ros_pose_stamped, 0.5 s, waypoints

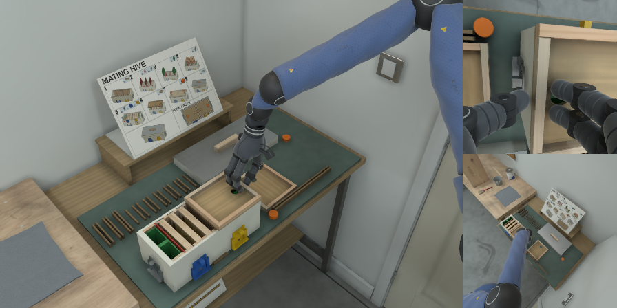R 301 -890 168, 24 6 -97, 94 23 25, 21, tips 0 -23 177, 15 21 178, -15 21 178. Base. Camera 818 -18 1189, -36 -65 -66, -87 49 -1
pose: {position: {x: 0.3010, y: -0.8902, z: 0.1684}, orientation: {x: 0.612, y: 0.781, z: 0.101, w: 0.077}}
gripper: {position: 0.0214}
thumb: {thumb_x: 0.0000, thumb_y: -0.0227, thumb_z: 0.1768}
index: {index_x: 0.0152, index_y: 0.0211, index_z: 0.1781}
middle: {middle_x: -0.0152, middle_y: 0.0213, middle_z: 0.1783}
base: {forward: 0.0000, left: 0.0000, turn_left: 0.000}

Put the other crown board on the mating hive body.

pose: {position: {x: 0.2825, y: -0.8980, z: 0.2052}, orientation: {x: 0.612, y: 0.781, z: 0.100, w: 0.077}}
gripper: {position: 0.0219}
thumb: {thumb_x: 0.0000, thumb_y: -0.0227, thumb_z: 0.1769}
index: {index_x: 0.0152, index_y: 0.0215, index_z: 0.1783}
middle: {middle_x: -0.0152, middle_y: 0.0216, middle_z: 0.1776}
